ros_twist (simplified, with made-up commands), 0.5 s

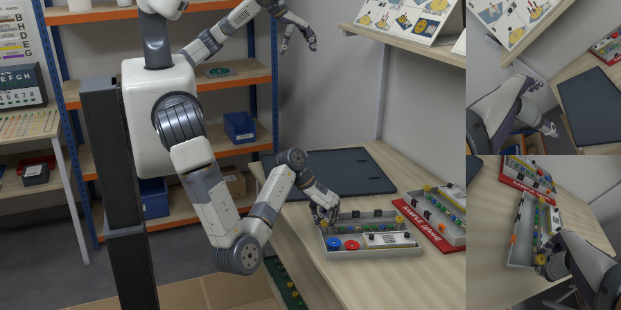R 468 -149 50, -1 -1 -100, 83 -56 -1, 16, tips 13 25 124, 18 67 126, 6 45 69, -10 42 62, -21 40 56. L 551 297 464, 0 0 -100, -100 0 0, 96, tips 15 12 123, 21 -106 124, 4 -106 125, -13 -107 122, -28 -104 102. Base. Camera -9 -1138 814, 19 88 -44, 97 -23 -6

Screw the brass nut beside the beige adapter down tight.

right_twist: {linear: {x: 0.000, y: 0.000, z: 0.000}, angular: {x: 0.00, y: 0.00, z: 0.00}}
right_gripper: {position: 0.000}
right_thumb: {thumb_x: -0.002, thumb_y: 0.029, thumb_z: -0.003}
right_index: {index_x: 0.005, index_y: -0.030, index_z: -0.006}
right_middle: {middle_x: 0.000, middle_y: 0.000, middle_z: 0.000}
right_ring: {ring_x: 0.000, ring_y: 0.000, ring_z: 0.000}
right_little: {little_x: 0.000, little_y: 0.000, little_z: 0.000}
left_twist: {linear: {x: 0.000, y: 0.000, z: 0.000}, angular: {x: 0.00, y: 0.00, z: 0.00}}
left_gripper: {position: 0.096}
left_thumb: {thumb_x: 0.000, thumb_y: 0.000, thumb_z: 0.000}
left_index: {index_x: 0.000, index_y: 0.000, index_z: 0.000}
left_middle: {middle_x: 0.000, middle_y: 0.000, middle_z: 0.000}
left_ring: {ring_x: 0.000, ring_y: 0.000, ring_z: 0.000}
left_little: {little_x: 0.000, little_y: 0.000, little_z: 0.000}
cmd_vel: {linear: {x: 0.000, y: 0.000}, angular: {z: 0.000}}
